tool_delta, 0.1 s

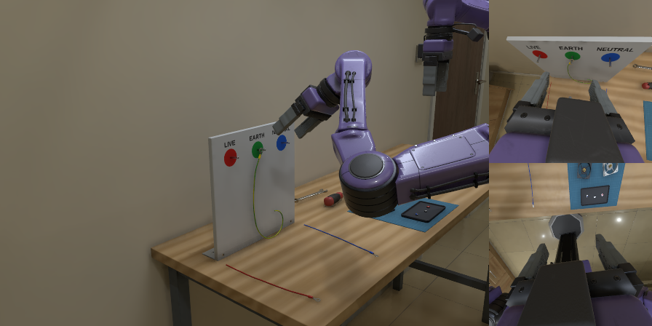R 486 138 1155, 0 100 0, 61 0 79, 94. L 105 218 1082, -64 68 35, 66 27 70, 79. Camera 1340, -1 27 96, 100 3 0

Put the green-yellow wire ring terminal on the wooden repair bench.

R500500500 L495499530505499506460
